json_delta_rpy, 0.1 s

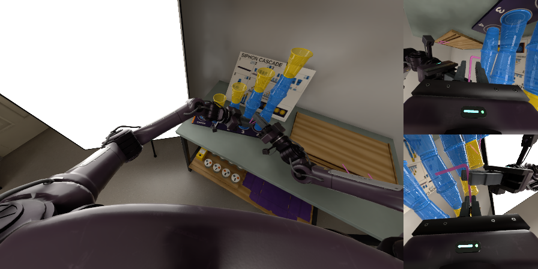R 557 -203 963, 78 61 13, -62 75 22, 3. L 558 -182 915, 13 -90 -41, 98 18 -8, 22. Base. Camera 127 4 1419, 56 5 -83, 9 -100 0

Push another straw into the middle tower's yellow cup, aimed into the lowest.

{"right": {"grip": 0.00}, "left": {"position": {"x": 0.4, "y": -0.2, "z": 0.1}, "grip": 0.00}}
